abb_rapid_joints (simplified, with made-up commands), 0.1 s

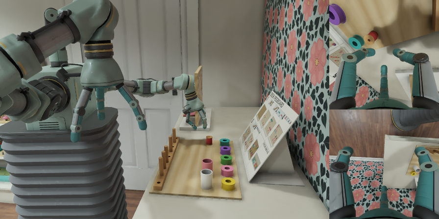R joints 144 77 -107 118 -128 156 104, 304 -410 351, 0 0 -100, 57 82 0, 142, tips 0 -82 147, 71 41 147, -71 41 147. L joints 63 48 -58 97 98 -109 73, 576 306 95, 29 -1 -96, -95 6 -29, 48, tips 0 31 146, 27 -16 146, -28 -16 146. Torso joints 397. Base. Camera 469 -952 530, -6 96 -26, 100 5 -5
T_ROB_R: MoveAbsJ [144.0,77.2,-106.6,118.1,-127.7,155.6,104.1], v10, fine, tool0;
T_ROB_R: g_MoveTo 142.1;
T_ROB_R: Set_thumb [0.0,-81.9,146.7];
T_ROB_R: Set_index [70.7,40.8,146.7];
T_ROB_R: Set_middle [-70.7,40.8,146.7];
T_ROB_L: MoveAbsJ [63.3,48.0,-58.0,97.2,97.8,-109.3,72.5], v10, fine, tool0;
T_ROB_L: g_MoveTo 47.7;
T_ROB_L: Set_thumb [0.0,31.5,146.1];
T_ROB_L: Set_index [27.5,-15.9,146.3];
T_ROB_L: Set_middle [-27.9,-16.2,146.3];
Set_torso [397.4];
Set_base [0.0,0.0,0.0];

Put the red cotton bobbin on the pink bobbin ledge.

T_ROB_R: MoveAbsJ [144.1,77.2,-106.6,118.1,-127.7,155.6,104.1], v10, fine, tool0;
T_ROB_R: Set_thumb [0.0,-81.8,146.7];
T_ROB_R: Set_index [70.7,40.8,146.8];
T_ROB_L: MoveAbsJ [64.1,39.9,-59.4,89.9,93.6,-108.1,73.0], v400, fine, tool0;
T_ROB_L: g_MoveTo 47.5;
T_ROB_L: Set_thumb [0.0,30.7,146.0];
T_ROB_L: Set_index [27.6,-15.9,146.2];
T_ROB_L: Set_middle [-27.8,-16.2,146.3];
